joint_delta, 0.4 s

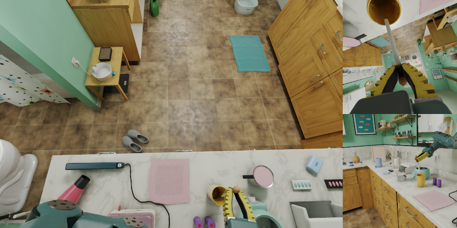R joints 40 -26 85 43 62 -103 97, 387 -100 230, 46 73 -50, -85 53 0, 8. Torso joints 624. Base. Camera 223 51 775, 15 33 -93, 91 -41 0

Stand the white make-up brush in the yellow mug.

R502511470487496513474494 B500500500
